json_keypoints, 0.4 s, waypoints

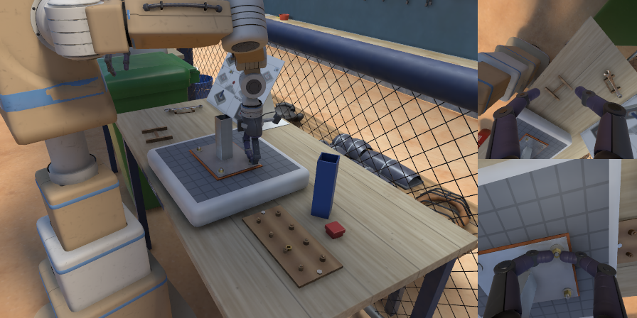R 427 -268 80, 0 0 -100, -39 -92 0, 8, tips 0 -13 130, 0 11 131. L 293 311 251, 0 -1 -100, 84 55 0, 57, tips 0 37 146, 0 -36 146. Base. Camera -156 -947 599, 54 68 -50, 78 -62 -1
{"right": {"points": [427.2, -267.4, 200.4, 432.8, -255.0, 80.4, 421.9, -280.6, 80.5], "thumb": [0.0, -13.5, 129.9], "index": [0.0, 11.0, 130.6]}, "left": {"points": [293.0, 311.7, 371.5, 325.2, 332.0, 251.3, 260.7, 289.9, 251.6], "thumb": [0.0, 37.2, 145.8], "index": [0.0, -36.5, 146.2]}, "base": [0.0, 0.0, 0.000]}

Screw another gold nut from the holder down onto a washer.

{"right": {"points": [427.5, -267.1, 200.1, 436.7, -264.5, 80.0, 417.6, -270.3, 80.1], "thumb": [0.0, -8.4, 127.9], "index": [0.0, 2.8, 126.5]}, "left": {"points": [293.1, 311.5, 371.6, 325.3, 331.8, 251.4, 260.8, 289.7, 251.7], "thumb": [0.0, 37.5, 145.9], "index": [0.0, -36.8, 146.3]}}
